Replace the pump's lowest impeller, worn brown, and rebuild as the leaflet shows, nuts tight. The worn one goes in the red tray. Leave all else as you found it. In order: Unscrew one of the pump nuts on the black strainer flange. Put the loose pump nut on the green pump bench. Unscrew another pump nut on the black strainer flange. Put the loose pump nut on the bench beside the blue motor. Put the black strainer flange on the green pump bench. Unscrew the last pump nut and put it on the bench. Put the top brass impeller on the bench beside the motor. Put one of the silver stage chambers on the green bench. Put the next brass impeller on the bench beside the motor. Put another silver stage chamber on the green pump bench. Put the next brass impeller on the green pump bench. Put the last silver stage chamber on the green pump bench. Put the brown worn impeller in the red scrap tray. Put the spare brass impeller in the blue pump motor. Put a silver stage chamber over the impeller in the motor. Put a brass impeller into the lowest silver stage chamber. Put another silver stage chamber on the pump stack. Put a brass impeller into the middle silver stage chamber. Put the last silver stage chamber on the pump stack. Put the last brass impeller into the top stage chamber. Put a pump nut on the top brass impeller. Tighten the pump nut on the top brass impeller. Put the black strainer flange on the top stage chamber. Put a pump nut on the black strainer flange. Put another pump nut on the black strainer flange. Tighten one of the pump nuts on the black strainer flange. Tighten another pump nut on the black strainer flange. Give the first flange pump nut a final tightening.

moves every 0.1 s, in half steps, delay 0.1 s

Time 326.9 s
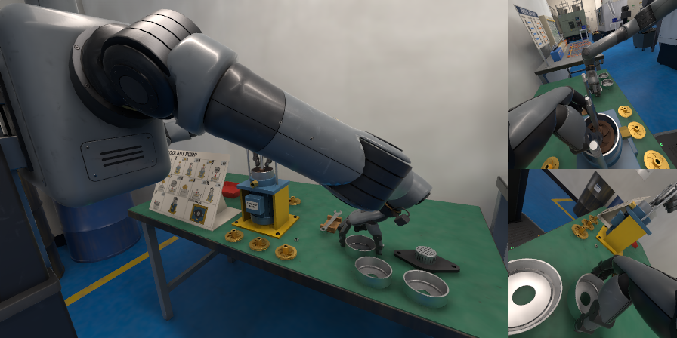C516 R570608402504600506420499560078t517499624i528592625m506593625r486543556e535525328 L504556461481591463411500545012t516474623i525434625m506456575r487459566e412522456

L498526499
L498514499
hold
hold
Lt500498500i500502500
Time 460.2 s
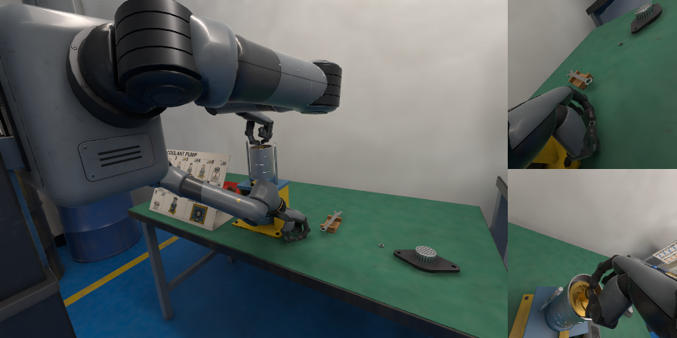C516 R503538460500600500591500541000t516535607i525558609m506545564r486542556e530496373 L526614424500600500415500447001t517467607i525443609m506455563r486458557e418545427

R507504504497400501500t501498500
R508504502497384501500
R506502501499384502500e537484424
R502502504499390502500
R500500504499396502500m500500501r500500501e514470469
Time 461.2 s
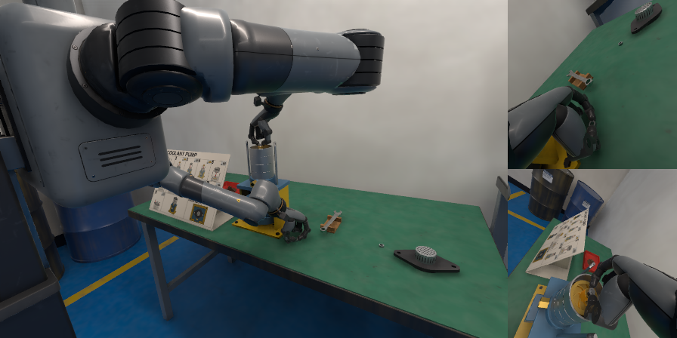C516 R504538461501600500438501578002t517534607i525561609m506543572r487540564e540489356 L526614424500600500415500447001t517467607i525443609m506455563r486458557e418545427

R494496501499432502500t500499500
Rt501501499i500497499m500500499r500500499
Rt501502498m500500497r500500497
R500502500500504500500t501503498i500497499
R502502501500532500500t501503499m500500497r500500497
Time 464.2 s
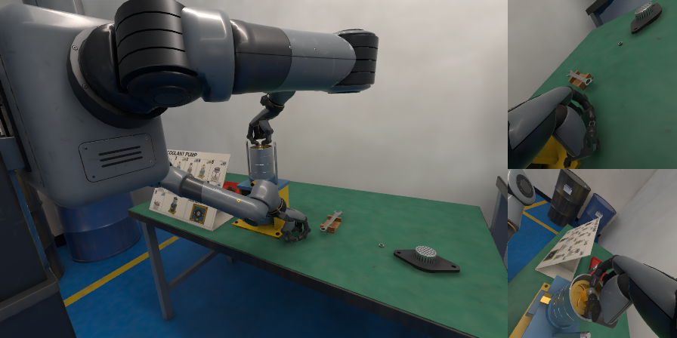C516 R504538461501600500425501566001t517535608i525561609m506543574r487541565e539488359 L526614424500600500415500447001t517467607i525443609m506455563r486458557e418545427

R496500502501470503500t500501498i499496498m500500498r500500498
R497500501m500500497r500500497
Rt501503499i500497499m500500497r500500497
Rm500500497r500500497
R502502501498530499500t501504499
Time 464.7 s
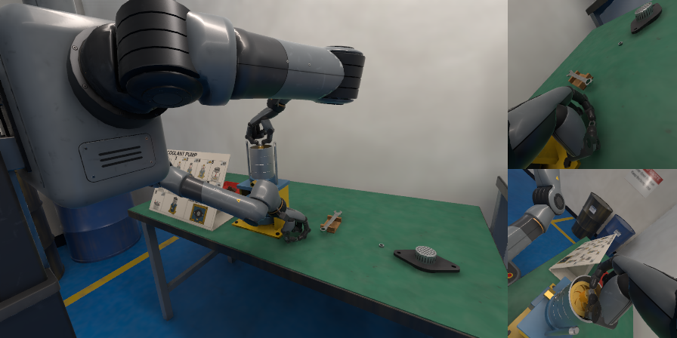C516 R503538462500600501413500549000t517534607i525558608m506543572r487540563e536492365 L526614424500600500415500447001t517467607i525443609m506455563r486458557e418545427

R503504499498570499500t501505498i500497499m500500497r500501498
R504504498500592500500r500501498
R505504496502594501500t501506498i500496498m500500497r500501498
R504504498503592499500i500494497r500501498e511504471
R502504497501594498500t501506498m500501498r500501498
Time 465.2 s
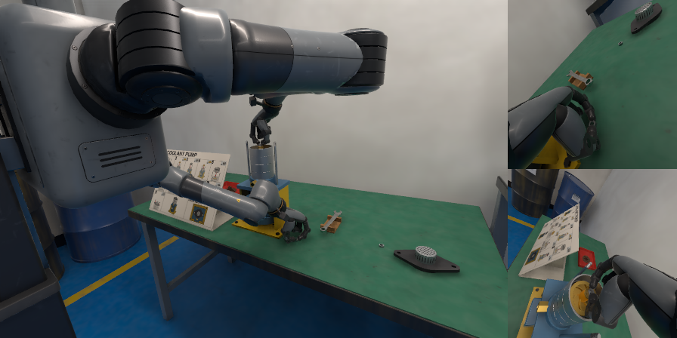C516 R504538461500600500463500593000t517535607i525559608m506544567r487542560e541489355 L526614424500600500415500447001t517467607i525443609m506455563r486458557e418545427

R501504498501600498500
R501504498503606499500t501507497i499493496m500501498r500500498
R501504498503612499500
R501504498501618498500
R501504498501620498500e452518583
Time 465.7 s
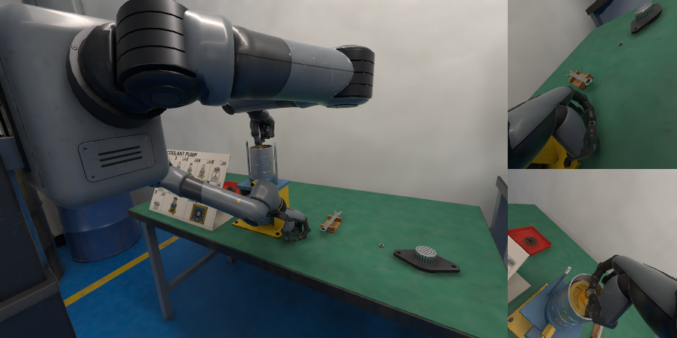C516 R504538460500600500556500583000t517535607i525559608m506545565r487542557e539494359 L526614424500600500415500447001t517467607i525443609m506455563r486458557e418545427

R500502500501598498500t501504498i500496498m500500499
R502502501499552497500t500501500i500499500m500500501
R503502502498494499500t500499500i500501500m500500501
R505504503498434499500t501498500i500503500e535488451
R506504501497396501500
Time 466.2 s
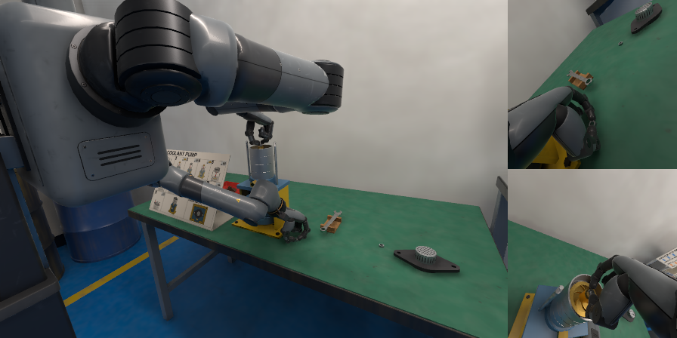C516 R503538460500600500586500552001t516534607i525558608m506545565r487542557e531497372 L526614424500600500415500447001t517467607i525443609m506455563r486458557e419544427

R506504501497384501500e546482418
R504502505499384502500
R501500506499392502500
R500498504501398503500e513470471
R501498503501402503500
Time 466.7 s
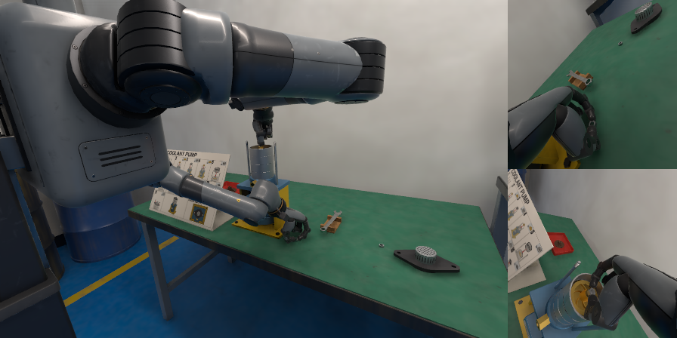C516 R503539461501600499500501600004t517532607i525561608m506545565r487542557e541492355 L526614424500600500415500447001t517467607i525443609m506455563r486458557e418544427

R502498504501406503500
R498498503501408503500t500505501m500499510r500498510
R495496504499406502500e479524546
R495498504499408502500t500505500
R496500502501440503500t500500499i500499500m500500502r500500502
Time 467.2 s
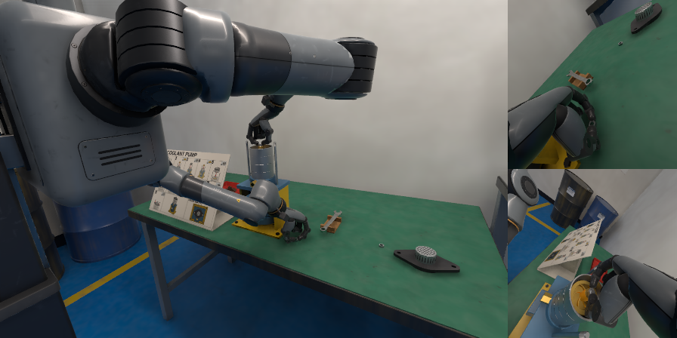C516 R504538461501600500423501564001t517535608i525561608m506543574r487540566e539490359 L526614424500600500415500447001t517467607i525443609m506455563r486458557e419544427

Rt501502498i500497499m500500498r500500499
Rm500500497r500500497
R500500500498506499500t501504498m500500497r500500497
R500502500498540499500i500498500m500500497r500500497
R503502499500576500500m500500497
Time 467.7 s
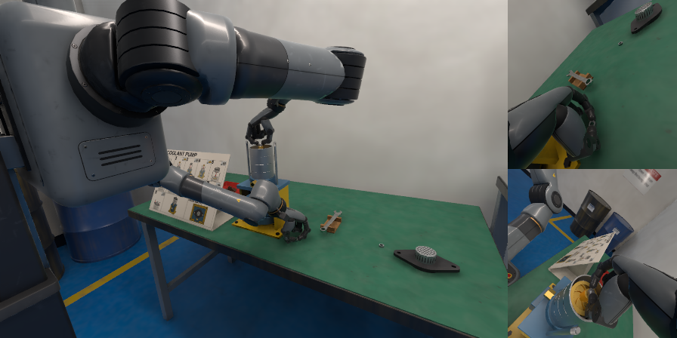C516 R503538462501600500416501554000t517535607i525559608m506544572r487540564e536492364 L526614424500600500415500447001t517467607i525443609m506455563r486458557e419544427

R504502498502592501500i500497499m500500497r500501498
R503502499503592499500t501505498i500496498m500500497r500501498
R503502499501588498500t501505498i500495497r500501497
R503504499500592500500t501506498m500500498
R501504498503598499500t501507498i500494497m500501498r500501497
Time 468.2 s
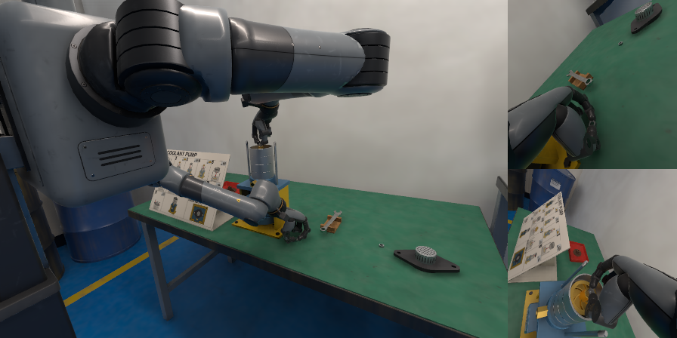C516 R504538461501600499483501599000t518535607i525559608m506544568r487541560e541489354 L526614424500600500415500447001t517467607i525443609m506455563r486458557e419544427

R501502498503604499500t501508497m500500497e486514534
R501502498501612498500
R500502500501616498500t501507497m500501498r500501498
R502502501501618498500e452516583
R503502499501592498500t501504498i500497498m500500499r500500499
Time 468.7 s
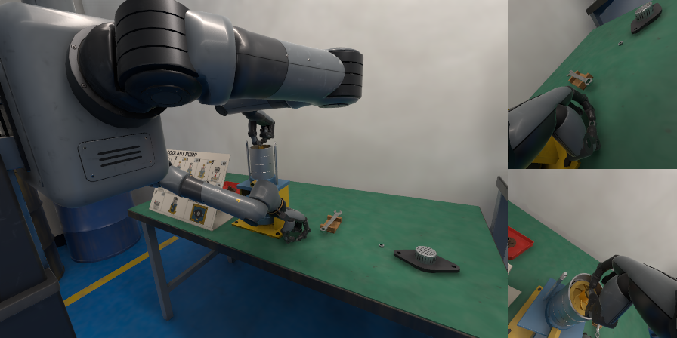C516 R503538460499600500575500566000t517535607i525559608m506545564r486543557e536493364 L526614424500600500415500447001t517467607i525443609m506455563r486458557e418544427

R502502501499546497500t501500500i500501500m500499501r500499501
R505502503498488499500t501499500i500502500
R507502504498430499500t501498500i500503500e535484451
R508504502497394501500i500501500e548478426
R506504501497382501500e544486417
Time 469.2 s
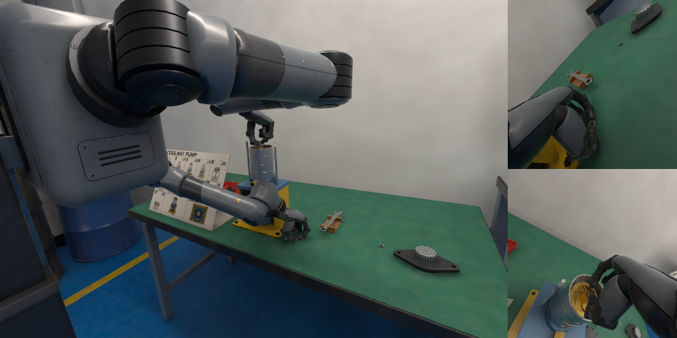C516 R503538460500600500573500569003t517533607i525561608m506544565r487542558e534494368 L526614424500600500415501447001t517467607i525443609m506455563r486458557e418544427

R505504503497384501500t500501500
R502502504499390502500e521476450
R500500504501398503500e513464471
R500496504501406503500
R500496504501410503500
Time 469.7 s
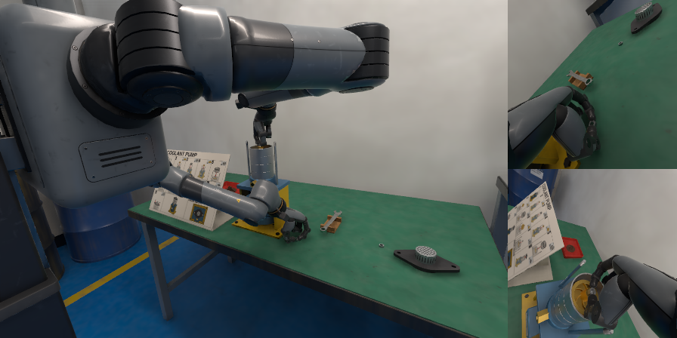C516 R504539461501600499480501598003t518533607i525561608m506544565r487542558e542487354 L526614424500600500415501447001t517467607i525443609m506455563r486458557e418545427

R500496504501408503500t500502499i500498499m500500510r500498509
R498496503500404500500t500505498i499496498m500500507r500499506e479532546
R496498502499408502500t501507497i500493497m500500502r500500502
R497500501500440504500r500500497
R497500501501476503500t501506498m500500497r500500497
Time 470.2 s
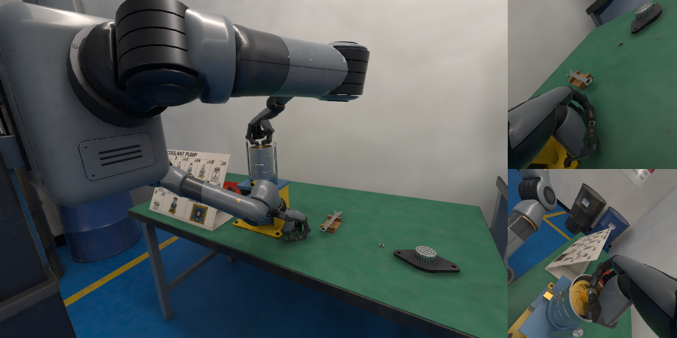C516 R503539462501600500415501553000t518535607i525559608m506544571r487541563e537491363 L526614424500600500415500447001t517467607i525443609m506455563r486458557e419544427

Rm500500497r500500497
Rm500500497
R499500502500504500500m500500497r500501497
R502502501498538499500m500500497
R504504500499576497500
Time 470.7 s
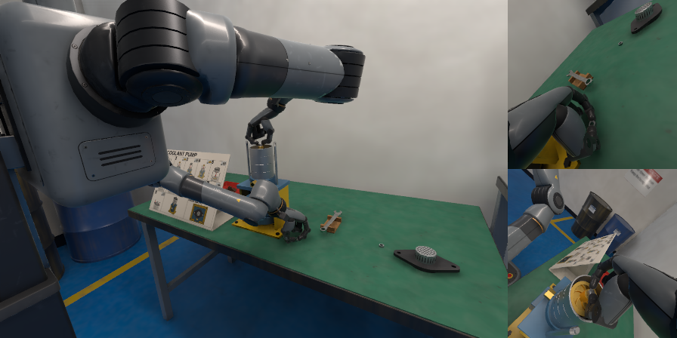C516 R503538462500600500415500552000t517535607i525558608m506544566r487541558e536492365 L526614424500600500415500447001t517467607i525443609m506455563r486458557e418544427

R506504499501594498500m500501498r500501499
R504504498502594501500e517502457
R504504498502594501500
R504504498503596499500
R503504499503600499500
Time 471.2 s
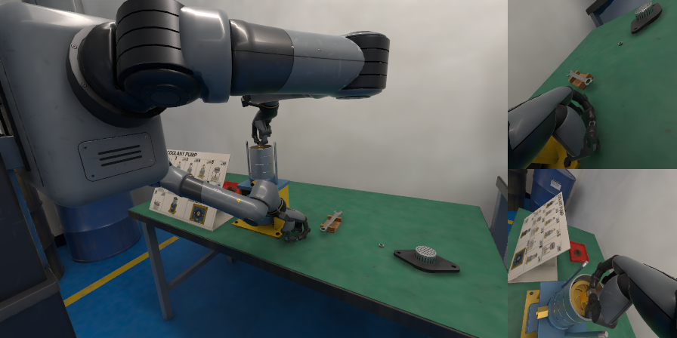C516 R504538461500600499483501599000t518535607i525559608m506545564r486542557e541490354 L526614424500600500415500447001t517467607i525443609m506455563r486458557e418544427

R503504499503608499500
R503504499501614498500
R503504499501618498500
R501502498501618498500e450514585
R503502499501590498500t501503499i500498499
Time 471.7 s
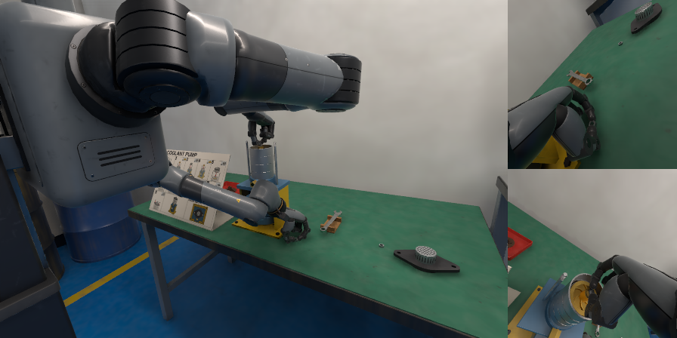C516 R503538460499600500576500565000t518535607i525559608m506545564r486542557e536496365 L526614424500600500415501447001t517467607i525443609m506455563r486458557e419544427

R503502499499544497500t501500500i500501500
R504502500498482499500t500499500
R507504504498424499500i500502500
R507504504497392501500t500499500i500501500e550484418
R506502501499382502500e545478419
